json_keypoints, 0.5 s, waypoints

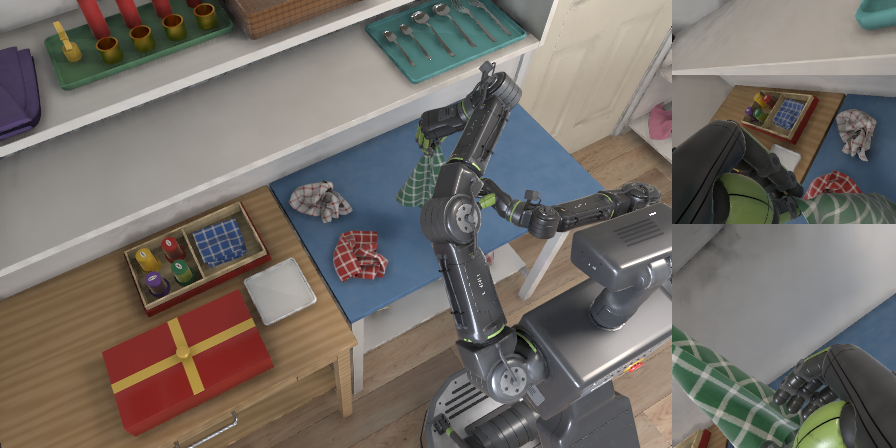R 484 -11 1023, 45 86 -23, 89 -46 0, 32, tips 15 23 124, 21 70 125, 4 71 125, -13 71 122, -28 73 110. L 540 58 1215, 4 6 -100, -57 -81 -8, 0, tips 14 -40 125, 23 -51 126, 4 -50 126, -13 -47 121, -27 -49 109. Base. Camera -128 622 2206, 49 -23 -84, -47 -88 -4
{"right": {"points": [429.8, -114.4, 1051.1, 460.9, 1.0, 1023.1, 507.1, -23.2, 1023.3], "thumb": [14.9, 23.2, 124.0], "index": [21.2, 70.0, 125.1], "middle": [4.1, 70.6, 125.2], "ring": [-12.8, 71.2, 121.7], "little": [-27.6, 73.5, 109.7]}, "left": {"points": [534.3, 50.1, 1335.1, 533.9, 49.6, 1214.6, 545.4, 65.9, 1216.2], "thumb": [14.1, -40.0, 125.1], "index": [22.6, -51.2, 125.9], "middle": [4.3, -50.4, 125.6], "ring": [-12.8, -46.7, 121.2], "little": [-27.2, -49.0, 109.3]}, "base": [0.0, 0.0, 0.000]}

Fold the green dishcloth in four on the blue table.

{"right": {"points": [437.4, -100.1, 1046.6, 468.7, 15.3, 1018.6, 514.8, -8.9, 1018.7], "thumb": [15.0, 23.2, 123.8], "index": [21.2, 70.1, 125.1], "middle": [4.1, 70.8, 125.4], "ring": [-12.8, 71.1, 121.8], "little": [-27.5, 74.2, 109.7]}, "left": {"points": [534.3, 50.2, 1335.1, 533.9, 49.7, 1214.7, 545.4, 66.0, 1216.3], "thumb": [16.2, -55.7, 119.7], "index": [20.5, -41.1, 122.0], "middle": [4.6, -46.4, 123.6], "ring": [-12.7, -46.5, 121.1], "little": [-27.1, -49.0, 109.3]}, "base": [0.0, 0.1, 0.000]}
